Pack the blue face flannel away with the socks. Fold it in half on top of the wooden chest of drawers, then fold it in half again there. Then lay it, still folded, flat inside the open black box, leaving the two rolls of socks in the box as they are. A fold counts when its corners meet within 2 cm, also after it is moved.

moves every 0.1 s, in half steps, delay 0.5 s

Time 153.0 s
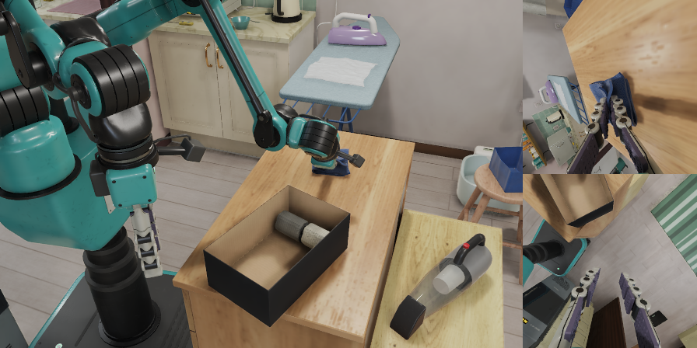C535 R456618364500600500522500402039e391508431 L539672501524567570478574437005e468557489

hold
hold
hold
L499492502500500500510
L499488502500500500512
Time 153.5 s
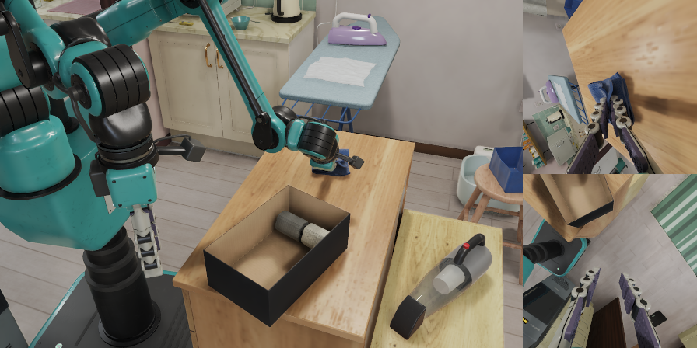C535 R456618364500600500522500402039e391508431 L538672499524567571479575437005e467558488

L496482492
L493478480500500500504
L490472470494500501500
L491470465484498505511
L498466473464496510500
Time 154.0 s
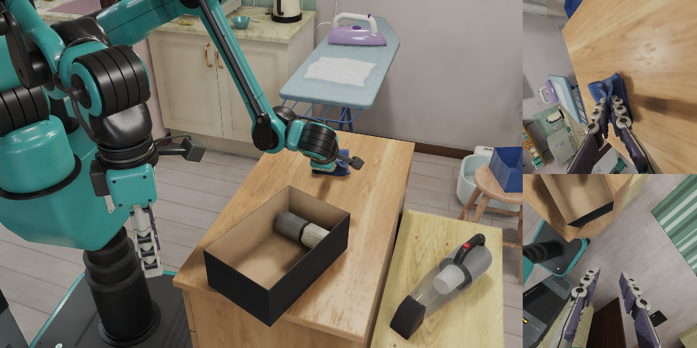C535 R456618364500600500522500402039e391508431 L538672499524567571479574437010e467558488

L505462486445492516514
L513460500430490519500
L517460513424488520515
L519462525431488517500
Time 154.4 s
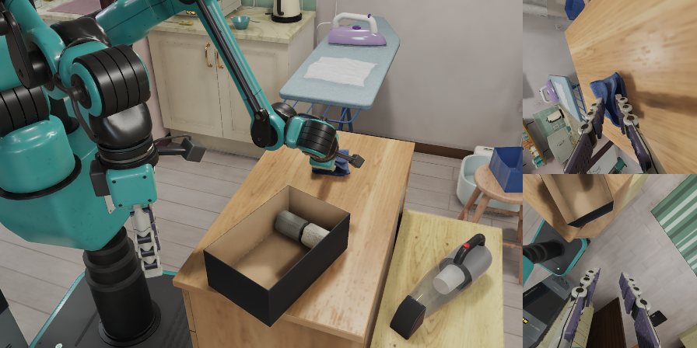C535 R456618364500600500522500402039e391508431 L537669495523568570478573436023e466555487

L518468532445490513500
L512478527465494509500
hold
hold
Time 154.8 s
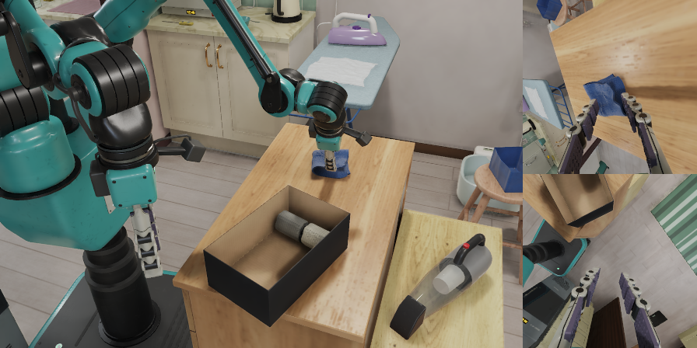C535 R456618364500600500522500402039e391508431 L539663492514587547476549416048e463544495

L500496503498500499500
hold
hold
L501518498498500499497
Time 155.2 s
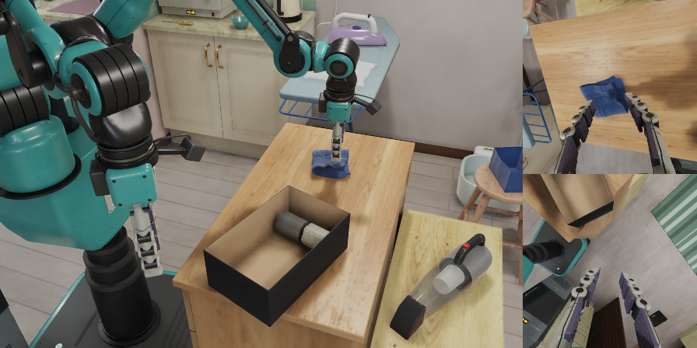C535 R456617364500600500522500402039e391508431 L541659496505598521478522405057e461536509

L506538495497498500500
L509556492497498500494
L512562491
L508556493497500500500
L502548497
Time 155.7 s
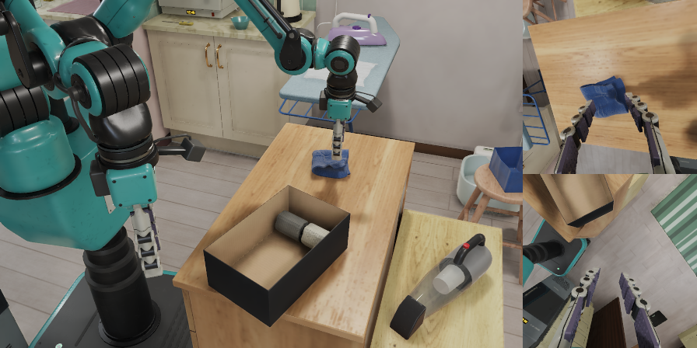C535 R456618364500600500522500402039e391508431 L542658497504598519478519404057e461535510

L500538500
L499532502
L499520502
L499510502
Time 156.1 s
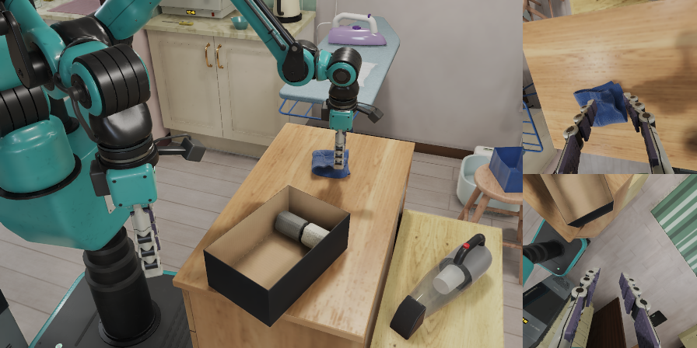C535 R456618364500600500522500402039e391508431 L543665496504598518479518404051e466541509

hold
hold
hold
L499498504503500500489
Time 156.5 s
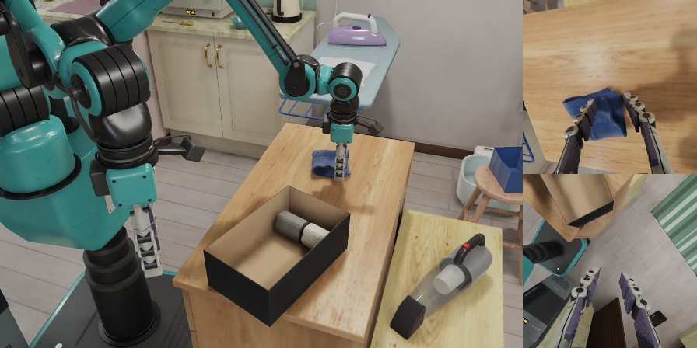C535 R456617364500600500522500402039e391508431 L544674495504598517479517404051e469546507

L501498508507500498479
L501498511510500497500
L500498510510500497490
L501500511507500498490
L500498513503500500490
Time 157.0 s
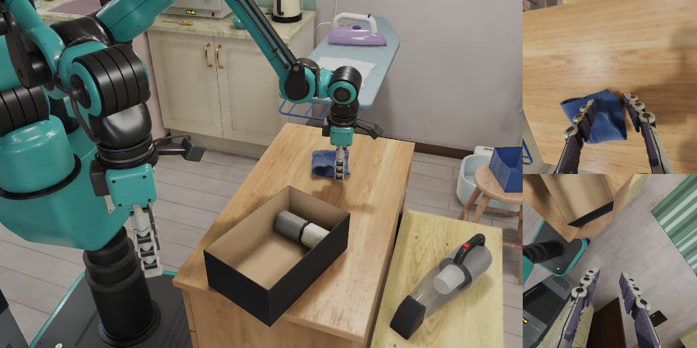C535 R456618364500600500522500402039e391508431 L544676495504598517479518404052e470547507

L501498516502500501490
L502498517500500500491
L504502518500500500493
L502504517500500500495
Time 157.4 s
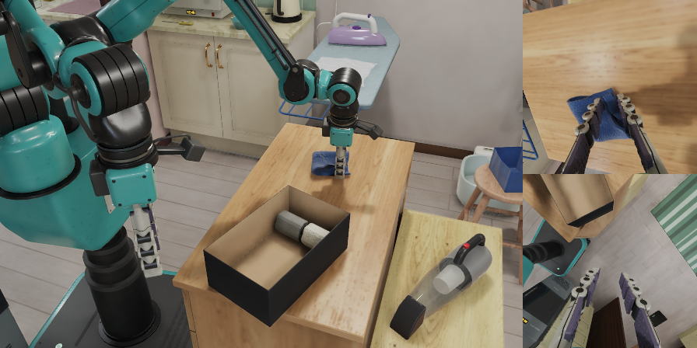C535 R456618364500600500522500402039e391508431 L544675496505597522479523405025e470547506

L502506514
hold
hold
hold
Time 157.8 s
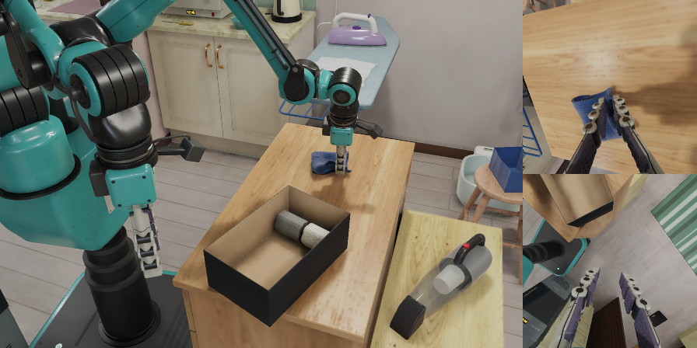C535 R456618364500600500522500402039e391508431 L544674498506597524479524405010e470547506

hold
hold
L496504499500500500506
L495502494500500500521
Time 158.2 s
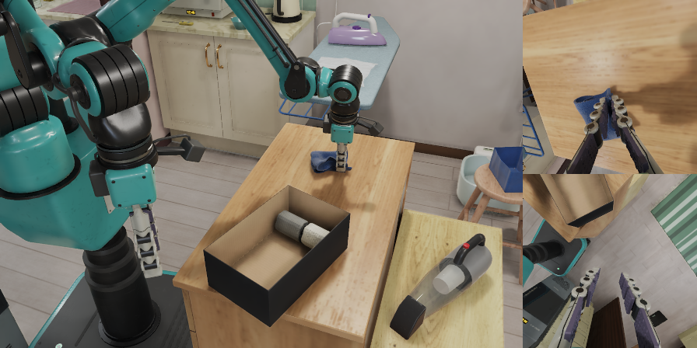C535 R456618364500600500522500402039e391508431 L545674499506597524479524405007e470547507

L496500489
L495498486500500500518
L494488485
L493484482
L493480480
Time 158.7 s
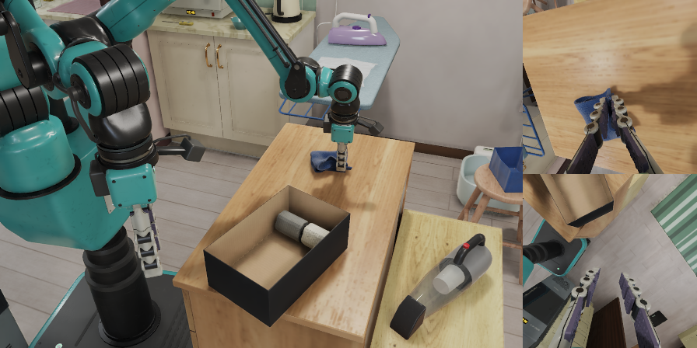C535 R456618364500600500522500402039e391508431 L545674500506597524479524405007e470547507

L493478480
L492466484
L490454490498500499515
L489444504494500501500
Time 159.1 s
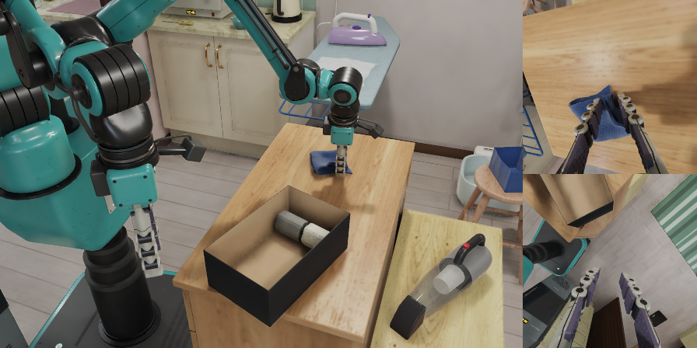C535 R456618364500600500522500402039e391508431 L544674498506597524479525405030e469547506

L491444515493500502526
L492452524492500501500
L492466524492500501500
L494480518
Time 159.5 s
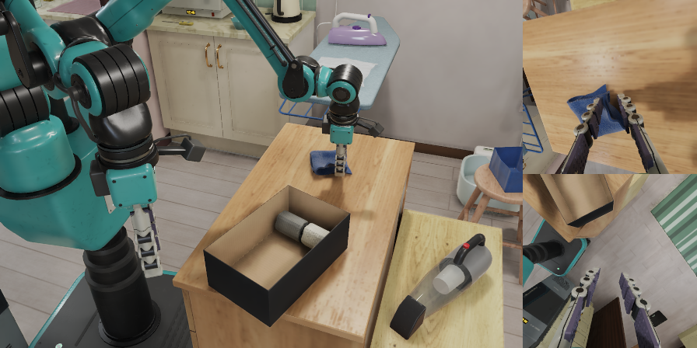C535 R456618364500600500522500402039e391508431 L543671494506597524479525405030e467545505

hold
hold
L499496502
hold
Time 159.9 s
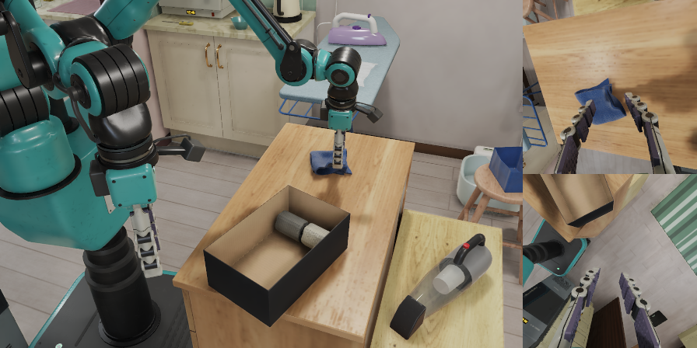C535 R456617364500600500522500402039e391508431 L542662495505598521479522405057e463538508

hold
L502500501500484500500
L507504500500466500495
L513508500500446500500
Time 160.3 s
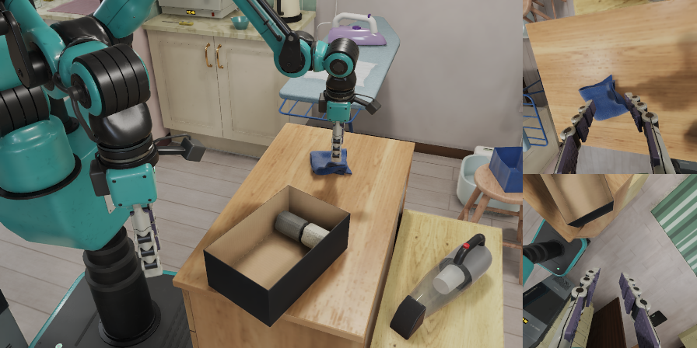C535 R456618364500600500522500402039e391508431 L541660497505598518479519404057e462536510

L517510501502432501492
L518512499502422501500
L520512500500418500496
L520514500500418500500
L519516502500420500500
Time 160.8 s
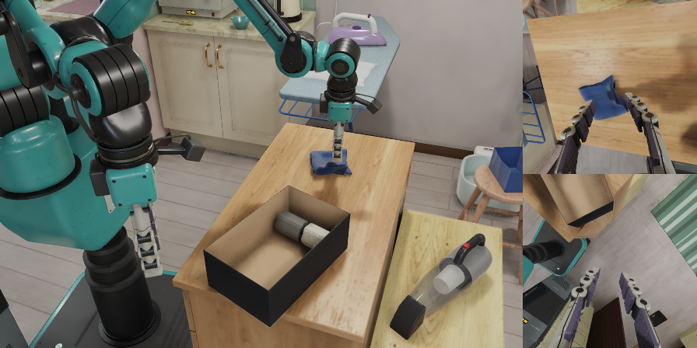C535 R456617364500600500522500402039e391508431 L542660497503598519486519403057e463537510

L516520502500430500500
L512526501500446500500
L506534502500466500500
L502540501
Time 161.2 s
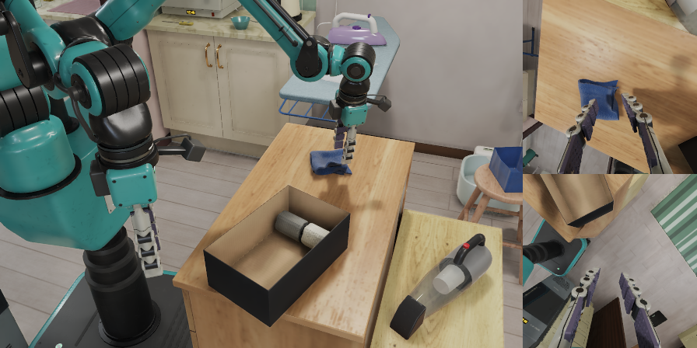C535 R456618364500600500522500402039e391508431 L545663497495598519526520406045e467543509

L500542503
L499538502
L499526502
hold
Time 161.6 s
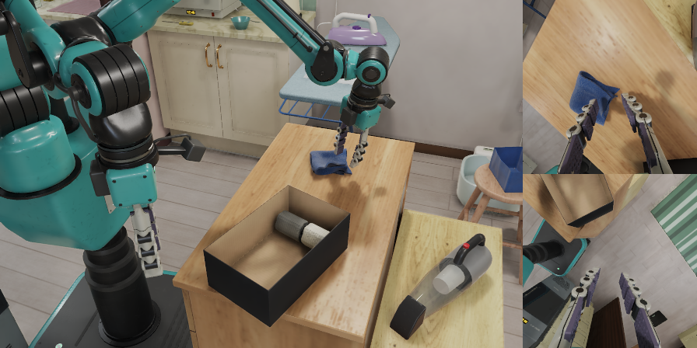C535 R456618364500600500522500402039e391508431 L548666497487598516562520424045e472549510

hold
hold
hold
L498498503503500502488
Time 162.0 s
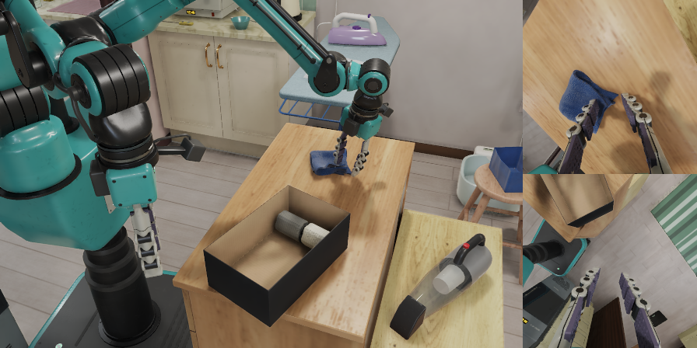C535 R456618364500600500522500402039e391508431 L548673497486598515568520429045e475554510

L495498506507500508477
L493498510508500509500
L490498510507500508468
L490496510505500504500
L489498511503500502494
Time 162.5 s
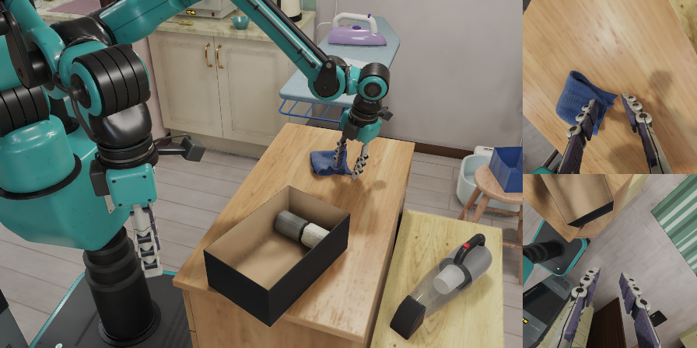C535 R456618364500600500522500402039e391508431 L548675497486598515567520429045e475556509

L487498513502500501494
L489498511
L491498508
hold
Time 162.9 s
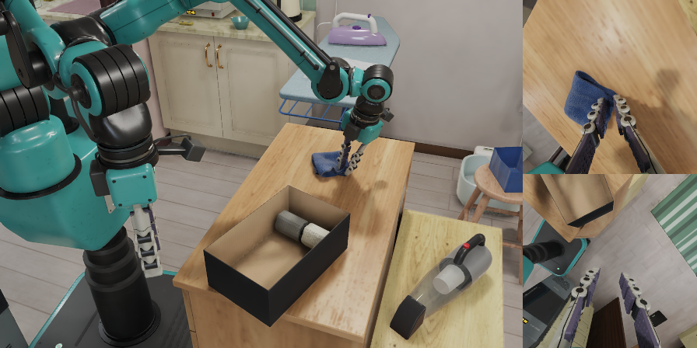C535 R456618364500600500522500402039e391508431 L548675498482597519567526430012e476558509

L496498505500500500490
hold
hold
hold
